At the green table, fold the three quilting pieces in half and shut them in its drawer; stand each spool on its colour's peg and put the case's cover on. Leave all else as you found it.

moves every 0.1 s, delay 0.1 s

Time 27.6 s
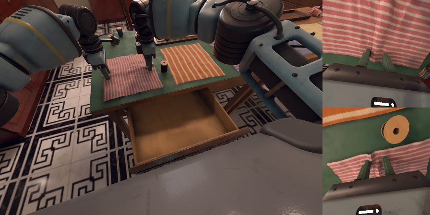C557 R485588365500600500531500405030e542527314 L439587349500600500531500405030e417537275

L499504501
hold
R500504501500500500492 L499504501500500500492
hold
hold
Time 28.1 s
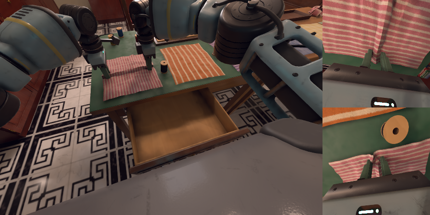C557 R485588365500600500531500405023e543527315 L439587349500600500530500405023e417537275

hold
R500504501500500500494 L499504501500499500494
hold
L499505501
hold
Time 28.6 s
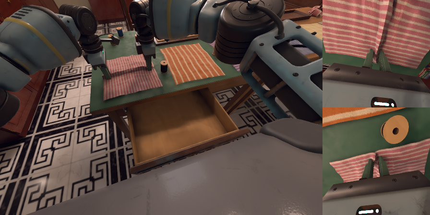C557 R485588365500600500530500405017e543527315 L439587349500600500531500405017e417537275

R500504501500500500493 L499504501500500500493
hold
hold
hold
R500504501500500500496 L499505501500500501496
